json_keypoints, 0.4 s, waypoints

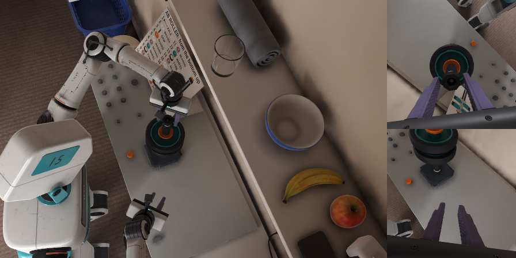R 387 -3 215, 31 53 -79, 87 -50 0, 29. L 438 252 352, 0 0 -100, -92 39 0, 53. Base. Camera 312 -303 1586, 16 38 -91, 99 -11 13
{"right": {"points": [350.0, -66.8, 309.6, 366.1, 9.3, 215.0, 408.7, -15.4, 215.2]}, "left": {"points": [437.6, 251.7, 472.3, 404.2, 265.6, 352.3, 471.2, 237.6, 352.4]}, "base": [0.0, 0.0, 0.000]}

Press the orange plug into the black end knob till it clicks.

{"left": {"points": [423.9, 244.3, 514.1, 393.5, 258.0, 394.2, 454.0, 232.7, 393.9]}}
